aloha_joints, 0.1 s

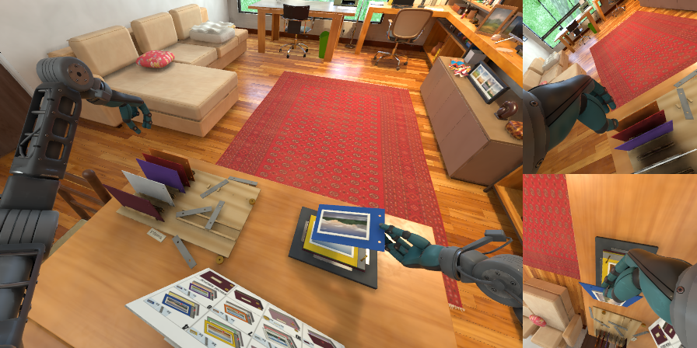R joints 62 67 -70 108 -85 45 -31, 582 -195 163, 50 86 -14, 0 -16 -99, 0, tips 15 39 124, 24 50 125, 7 53 124, -10 43 55. L joints 60 56 -16 65 57 -89 -11, 602 598 280, -6 -1 -100, -100 -2 6, 20, tips 15 -29 124, 24 -64 125, 6 -65 125, -10 -40 66. Torso joints 304. Base. Camera 233 28 667, 62 24 -75, 36 -93 0
[1.044, 0.985, -0.280, 1.139, 0.996, -1.558, -0.184, 0.21, 0.015, -0.029, 0.124, 0.024, -0.064, 0.125, 0.006, -0.065, 0.125, -0.010, -0.040, 0.066, 1.076, 1.168, -1.219, 1.876, -1.479, 0.780, -0.539, 0.00, 0.015, 0.039, 0.124, 0.024, 0.050, 0.125, 0.007, 0.053, 0.124, -0.010, 0.043, 0.055, 0.304, 0.000, 0.000, 0.000]

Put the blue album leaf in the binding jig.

[1.045, 0.984, -0.280, 1.139, 0.995, -1.558, -0.184, 0.21, 0.015, -0.030, 0.124, 0.024, -0.064, 0.125, 0.006, -0.065, 0.125, -0.010, -0.040, 0.066, 1.025, 1.152, -1.238, 1.851, -1.499, 0.724, -0.570, 0.00, 0.018, 0.056, 0.117, 0.021, 0.042, 0.122, 0.006, 0.045, 0.120, -0.010, 0.042, 0.056, 0.305, 0.000, 0.000, 0.000]
